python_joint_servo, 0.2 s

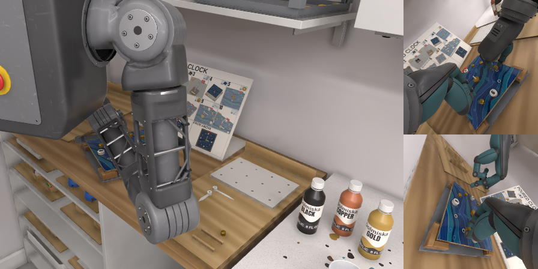R joints -11 12 -42 118 -27 -63 18, 387 -31 959, 23 -18 -96, 90 42 14, 2, tips 16 34 125, 17 57 126, 7 45 63, -10 43 56. L joints 75 46 -107 108 69 -30 1, 453 72 1005, 1 0 -100, -39 92 0, 0, tips 21 -44 80, 18 -46 124, 7 -44 74, -10 -40 66. Torso joints 622. Base. Camera -503 -438 1522, 88 15 -45, 20 -98 6
right.servo_j([-0.195, 0.207, -0.738, 2.054, -0.475, -1.105, 0.322])
right.gripper.move(0.002)
right.move_thumb(0.016, 0.034, 0.125)
right.move_index(0.017, 0.057, 0.126)
right.move_middle(0.007, 0.045, 0.063)
right.move_ring(-0.010, 0.043, 0.056)
left.servo_j([1.316, 0.799, -1.872, 1.887, 1.208, -0.529, 0.022])
left.gripper.move(0.000)
left.move_thumb(0.021, -0.044, 0.080)
left.move_index(0.018, -0.046, 0.124)
left.move_middle(0.007, -0.044, 0.074)
left.move_ring(-0.010, -0.040, 0.066)
torso.move(0.622)
base.move(0.000, 0.000, 0.000)

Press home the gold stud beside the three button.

right.servo_j([-0.191, 0.206, -0.740, 2.051, -0.469, -1.107, 0.325])
right.gripper.move(0.000)
right.move_thumb(0.017, 0.044, 0.122)
right.move_index(0.018, 0.048, 0.123)
right.move_middle(0.007, 0.045, 0.064)
left.servo_j([1.314, 0.798, -1.872, 1.885, 1.208, -0.528, 0.022])
left.move_index(0.017, -0.048, 0.124)
left.move_ring(-0.010, -0.040, 0.067)
